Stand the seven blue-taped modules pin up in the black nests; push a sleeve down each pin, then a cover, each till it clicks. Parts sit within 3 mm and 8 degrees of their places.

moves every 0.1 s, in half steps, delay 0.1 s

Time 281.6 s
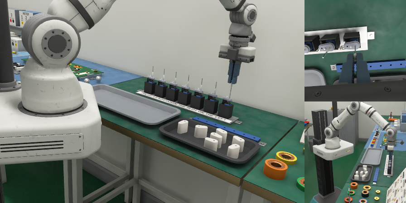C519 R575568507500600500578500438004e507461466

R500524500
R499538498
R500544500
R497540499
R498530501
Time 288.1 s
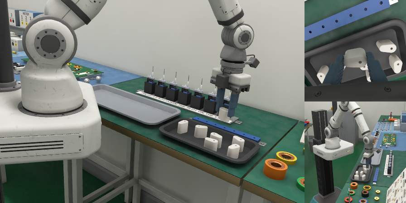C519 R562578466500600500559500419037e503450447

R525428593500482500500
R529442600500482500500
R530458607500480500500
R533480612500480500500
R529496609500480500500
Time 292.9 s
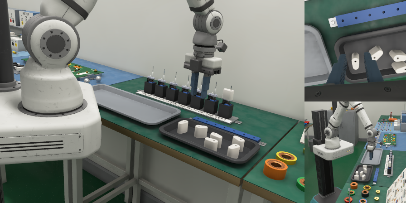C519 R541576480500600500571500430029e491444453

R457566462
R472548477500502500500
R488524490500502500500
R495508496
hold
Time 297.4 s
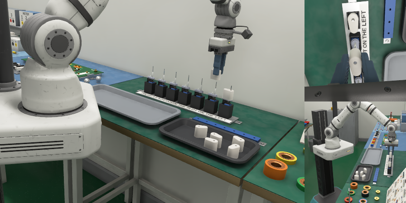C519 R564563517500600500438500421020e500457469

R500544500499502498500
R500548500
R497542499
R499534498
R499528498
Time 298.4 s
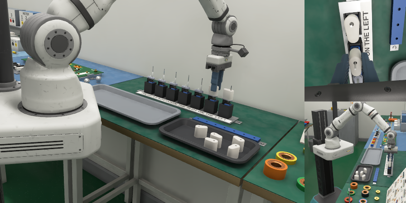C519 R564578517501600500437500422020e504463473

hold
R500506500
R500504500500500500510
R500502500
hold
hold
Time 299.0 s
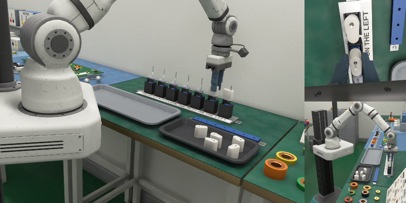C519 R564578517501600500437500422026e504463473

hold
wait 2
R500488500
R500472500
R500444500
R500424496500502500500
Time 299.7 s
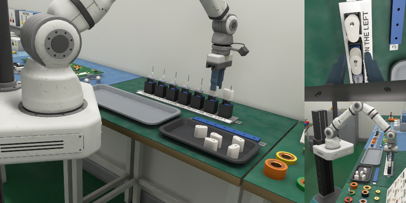C519 R564576517501600500437500422030e504462473

R502418470500506500500
R505432438500510500500
R509462407501514502500
R511486390499516503500
R513506380498518501500
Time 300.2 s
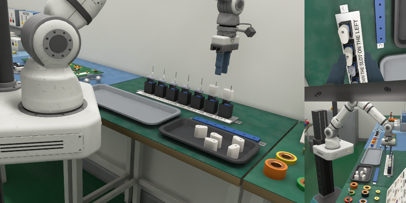C519 R565560506501600500433501426030e498453463

R513514380500518500500
R510526383500518500500
R510538388500516500500
R510550392498516501500
R511556394500516500500
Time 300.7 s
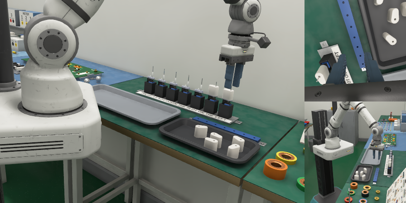C519 R568565477500600500422500437030e500449450

R511562397500516500500
R509566402500514500500
R508568417498512501500
R505564434498510501500
R504552461
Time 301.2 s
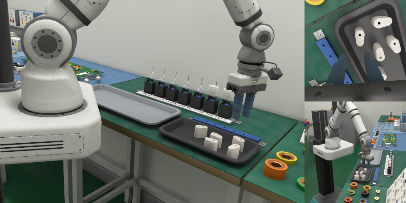C519 R571581452500600500415500448030e509454440

R501536486499502498500
R500518500
hold
hold
hold
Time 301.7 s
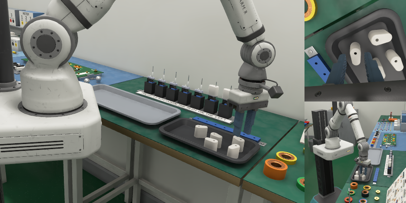C519 R571589447500600500413500450030e514458438

R499510498
R498522496
R498532496
R500530500
R500524500
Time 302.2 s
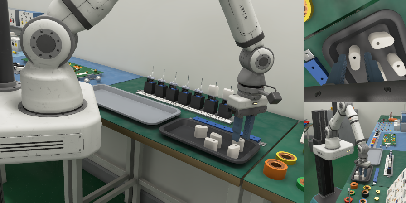C519 R571594446500600500413500450030e516460438

R500516500
R500508500
hold
R500500500
R500500500500500500484
hold
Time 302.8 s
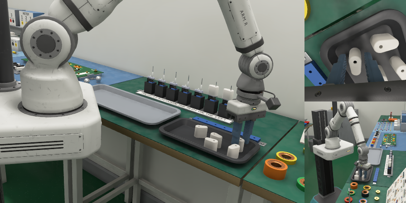C519 R571597446500600500413500450030e518462438

R500500500
hold
hold
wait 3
R500488500
R498470501
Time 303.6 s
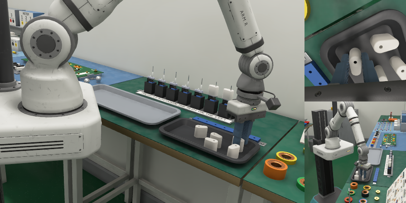C519 R571597446500600500413500450020e518462438

R497438504
R497416511500498500500
R492410540500494500500
R482420573500490500500
R477436596500486500500
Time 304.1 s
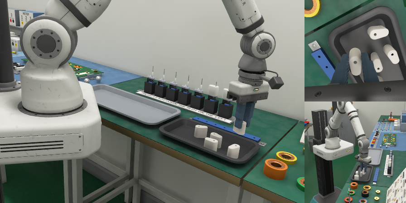C519 R570581449500600500414500448020e509454439

R474448605501484502500
R474460609501484502500
R474464612500484500500
R471468615500484500500
R473468614500484500500
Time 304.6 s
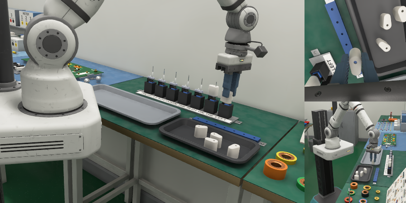C519 R565569473500600500421500439020e499448450

R473472614501484502500
R473474614501484502500
R471480615502484499500
R473488614502484499500
R474496609500486500500
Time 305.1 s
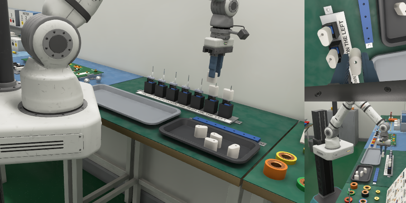C519 R557561505500600499431499427020e494449462

R477504596501486502500
R482508568
R490512537502494499500
R499510514
R500504504
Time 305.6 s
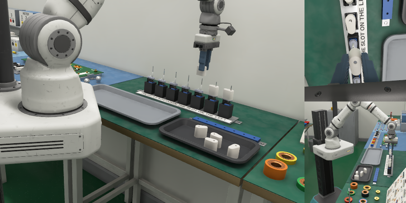C519 R552562526500600499439500421020e493454473

hold
hold
hold
R500514500498500501500
R501528502
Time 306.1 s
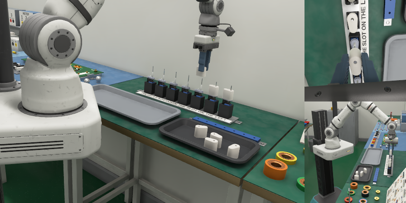C519 R552563526500600500439500421020e494455473

R501542502
R500546500499498498500
R499542498
R500534500
R500528500
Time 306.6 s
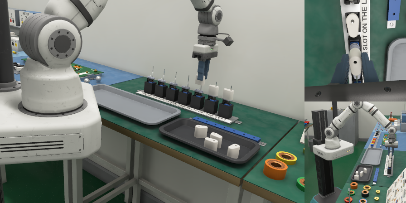C519 R552572527501600499440499420020e496459476

R500524500
R500522500
R500520500
R500514500
hold
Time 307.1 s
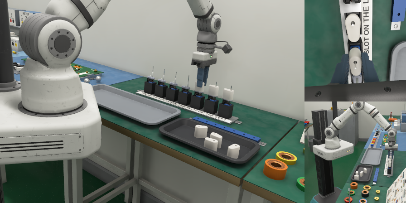C519 R552578527501600499440499420020e498462478

R500510500
hold
hold
R500506500
R500504500498500501510
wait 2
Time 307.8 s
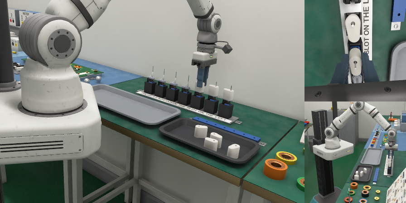C519 R552578527500600498440499420025e498462478

R500498500
hold
hold
hold
R500486500
R500470500
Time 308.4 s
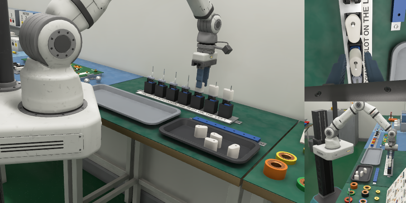C519 R552579527500600498440499420030e498462478

R499442498
R498424492500498500500
R495420464501490502500
R490436430501482502500
R486470401501474502500
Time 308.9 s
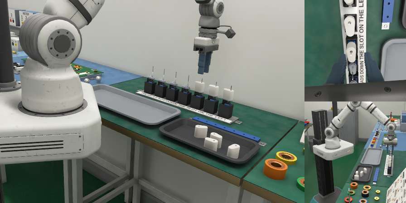C519 R552563522500600499443499418030e494455473

R483502391500472500500
R483534391500470500500
R484552393500472500500
R485562395501472502500
R485562397500472500500
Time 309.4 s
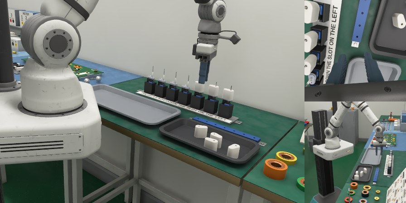C519 R548568495500600499465500406030e490446459

R485562399500472500500
R483562400500474500500
R485560408500476500500
R490554422500480500500
R492540447500486500500
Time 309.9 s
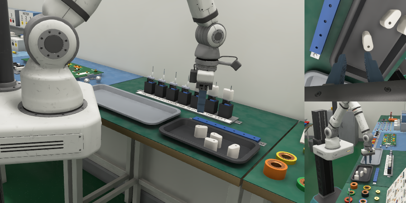C519 R544584471500600500488500401030e496447451

R496528471498492501500
R497514490
hold
hold
hold
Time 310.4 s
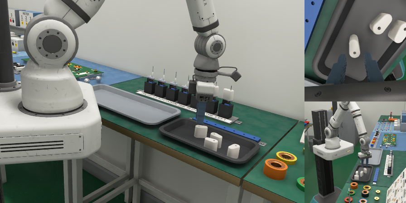C519 R543589465500600500493500400030e501449449

hold
R500512500
R500524500
R501532502
R501532502
R500526500
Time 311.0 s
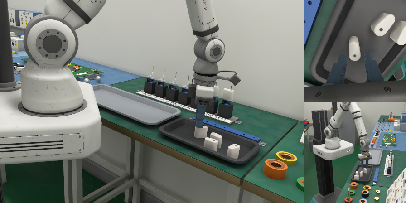C519 R543593466500600499493499400030e503451450

R499518498
R500508500
hold
hold
R500500500500500500484
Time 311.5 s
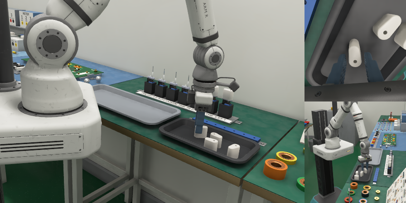C519 R543597466500600500493500400030e506454452

hold
hold
hold
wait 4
R500484500
R500462500
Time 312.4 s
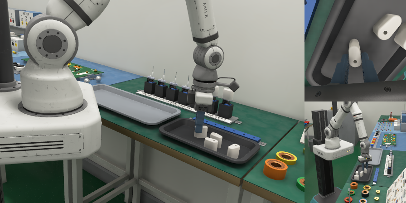C519 R543597466500600500493500400020e506454452

R499428507502492499500
R499408519500480500500
R498408547500452500500
R497422574500424500500
R496442590501406502500
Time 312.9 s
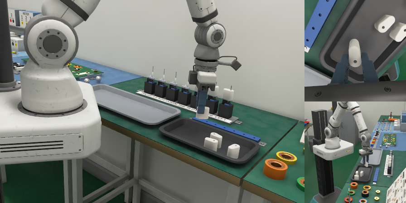C519 R543580470500600500508500400020e494445449

R495454593501402502500
R497464592501402502500
R498468594502400499500
R496470595502400499500
R495470593502402499500
